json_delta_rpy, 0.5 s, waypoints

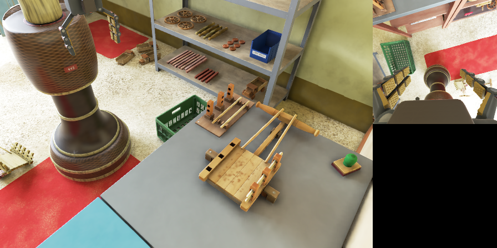R 589 20 259, 0 0 -100, 0 -100 0, 132. Base. Camera 1379 -222 689, -56 43 -71, 61 79 0

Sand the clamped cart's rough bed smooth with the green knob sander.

{"arm": {"position": {"x": -0.4, "y": 0.2, "z": 0.3}, "rotation": {"roll": 0.0, "pitch": -0.1, "yaw": 0.0}}, "base": {"forward": 49.4, "left": 11.3, "turn_left": 0.0}}
